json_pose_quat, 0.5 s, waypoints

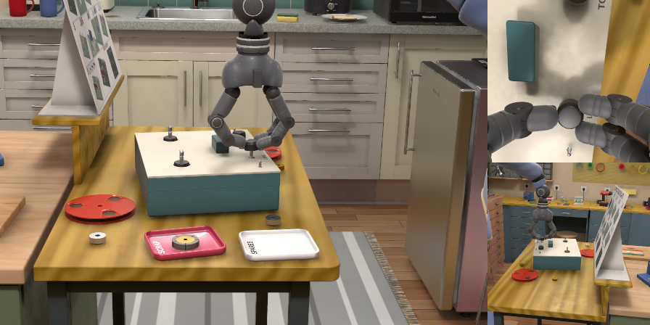R 610 4 101, 0 0 -100, -92 -38 0, 17, tips 0 -21 158, 15 18 160, -15 18 160. Base. Camera 355 1443 512, 18 -94 -29, -98 -19 2
{"arm": {"position": [0.610, 0.004, 0.101], "rotation": [0.002, 0.831, -0.556, 0.000], "gripper": 0.017, "thumb": [0.000, -0.021, 0.158], "index": [0.015, 0.018, 0.160], "middle": [-0.015, 0.018, 0.160]}, "base": [0.000, 0.000, 0.000]}

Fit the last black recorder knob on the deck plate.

{"arm": {"position": [0.611, 0.005, 0.090], "gripper": 0.002, "thumb": [0.000, -0.018, 0.157], "index": [0.015, 0.013, 0.157], "middle": [-0.015, 0.015, 0.158]}}
